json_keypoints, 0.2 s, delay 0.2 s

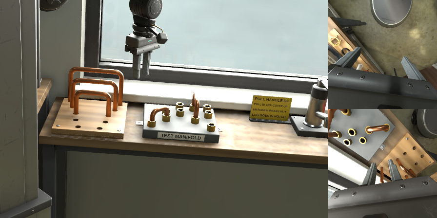R 194 -697 904, 0 0 -100, -10 100 0, 32. L 312 -50 1047, 0 0 -100, 0 100 0, 110. Camera -808 352 1445, 59 -69 -41, -73 -68 9
{"right": {"points": [193.9, -696.2, 1023.7, 196.3, -722.3, 903.8, 191.2, -670.8, 903.6]}, "left": {"points": [312.5, -49.8, 1167.4, 312.4, 15.3, 1047.4, 312.5, -114.7, 1047.3]}}

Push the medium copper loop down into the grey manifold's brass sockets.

{"right": {"points": [241.0, -644.8, 1019.6, 251.8, -668.2, 899.6, 230.7, -620.9, 899.6]}, "left": {"points": [312.5, -49.9, 1167.3, 312.2, 15.2, 1047.4, 312.6, -114.8, 1047.3]}}
